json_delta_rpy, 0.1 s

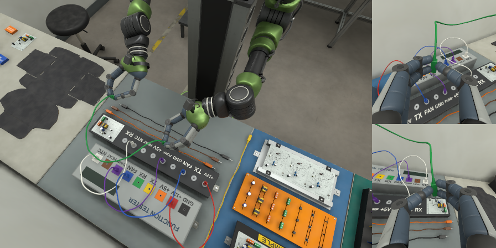R 410 -143 253, 93 -16 -33, -5 -95 32, 5, tips 0 -10 143, 12 12 146, -12 12 146. L 471 96 257, 90 -34 -28, -41 -89 -21, 5, tips 0 11 143, 12 -11 146, -12 -11 146. Base. Camera 612 238 796, -37 -21 -91, -47 88 -1

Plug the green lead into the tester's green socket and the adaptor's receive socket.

{"right": {"position": {"x": 6.4, "y": 3.9, "z": -7.9}, "rotation": {"roll": 1.8, "pitch": -2.3, "yaw": -1.1}, "grip": 0.00}, "left": {"position": {"x": 12.9, "y": -7.3, "z": -6.8}, "rotation": {"roll": -2.0, "pitch": -0.7, "yaw": 0.8}, "grip": 0.00}}
